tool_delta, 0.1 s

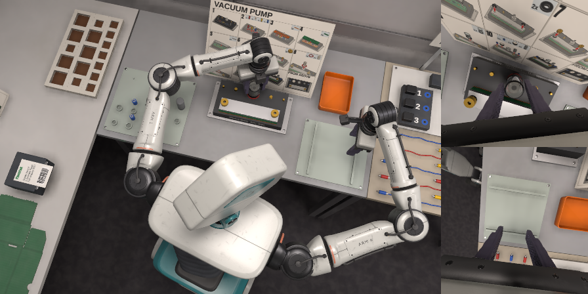R 430 1284 409, 0 100 0, 24 0 97, 56. L 114 1328 631, 0 100 0, 97 0 24, 49. Base. Camera 2267, 0 96 29, 100 1 0

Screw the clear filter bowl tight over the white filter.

R500500501500500500500 L500499500500500445500 B500500500
